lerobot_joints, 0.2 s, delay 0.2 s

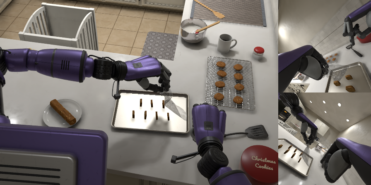R joints 92 14 -90 92 -155 29 -115, 843 261 158, 39 50 -78, 48 61 63, 0, tips 37 77 140, 30 84 218, 11 76 131, -17 70 116, -39 68 104. L joints -42 103 43 116 47 -25 55, 834 506 156, 48 -12 -87, -84 23 -49, 0, tips 26 -76 214, 36 -98 219, 7 -95 217, -21 -92 212, -48 -96 191. Torso joints 407. Camera 129 -352 1282, 38 58 -72, 83 -55 0
{"right_j1.pos": 91.9, "right_j2.pos": 14.1, "right_j3.pos": -90.0, "right_j4.pos": 92.5, "right_j5.pos": -154.6, "right_j6.pos": 29.3, "right_j7.pos": -115.0, "right_grip.pos": 0, "right_thumb_x.pos": 36.9, "right_thumb_y.pos": 77.2, "right_thumb_z.pos": 140.4, "right_index_x.pos": 30.4, "right_index_y.pos": 83.9, "right_index_z.pos": 218.0, "right_middle_x.pos": 10.7, "right_middle_y.pos": 76.0, "right_middle_z.pos": 130.5, "right_ring_x.pos": -17.4, "right_ring_y.pos": 70.4, "right_ring_z.pos": 115.6, "right_little_x.pos": -38.5, "right_little_y.pos": 68.2, "right_little_z.pos": 104.3, "left_j1.pos": -42.5, "left_j2.pos": 103.5, "left_j3.pos": 43.3, "left_j4.pos": 115.9, "left_j5.pos": 46.5, "left_j6.pos": -24.7, "left_j7.pos": 55.0, "left_grip.pos": 0, "left_thumb_x.pos": 25.6, "left_thumb_y.pos": -76.2, "left_thumb_z.pos": 214.3, "left_index_x.pos": 36.4, "left_index_y.pos": -97.8, "left_index_z.pos": 219.3, "left_middle_x.pos": 7.0, "left_middle_y.pos": -94.5, "left_middle_z.pos": 217.3, "left_ring_x.pos": -21.4, "left_ring_y.pos": -92.5, "left_ring_z.pos": 212.4, "left_little_x.pos": -48.2, "left_little_y.pos": -96.3, "left_little_z.pos": 190.6, "t1.pos": 407.2}

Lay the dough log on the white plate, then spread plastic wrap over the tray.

{"right_j1.pos": 91.8, "right_j2.pos": 14.1, "right_j3.pos": -90.0, "right_j4.pos": 92.5, "right_j5.pos": -154.8, "right_j6.pos": 29.4, "right_j7.pos": -114.9, "right_grip.pos": 0, "right_thumb_x.pos": 36.9, "right_thumb_y.pos": 77.3, "right_thumb_z.pos": 140.4, "right_index_x.pos": 30.2, "right_index_y.pos": 82.9, "right_index_z.pos": 218.4, "right_middle_x.pos": 10.7, "right_middle_y.pos": 76.0, "right_middle_z.pos": 130.4, "right_ring_x.pos": -17.5, "right_ring_y.pos": 70.4, "right_ring_z.pos": 115.5, "right_little_x.pos": -38.3, "right_little_y.pos": 68.2, "right_little_z.pos": 104.7, "left_j1.pos": -42.9, "left_j2.pos": 101.3, "left_j3.pos": 43.4, "left_j4.pos": 117.4, "left_j5.pos": 44.9, "left_j6.pos": -24.6, "left_j7.pos": 55.1, "left_grip.pos": 0, "left_thumb_x.pos": 28.7, "left_thumb_y.pos": -90.9, "left_thumb_z.pos": 209.0, "left_index_x.pos": 35.4, "left_index_y.pos": -83.9, "left_index_z.pos": 214.3, "left_middle_x.pos": 7.2, "left_middle_y.pos": -91.6, "left_middle_z.pos": 216.0, "left_ring_x.pos": -21.4, "left_ring_y.pos": -92.5, "left_ring_z.pos": 212.5, "left_little_x.pos": -48.2, "left_little_y.pos": -96.2, "left_little_z.pos": 190.6, "t1.pos": 407.3}
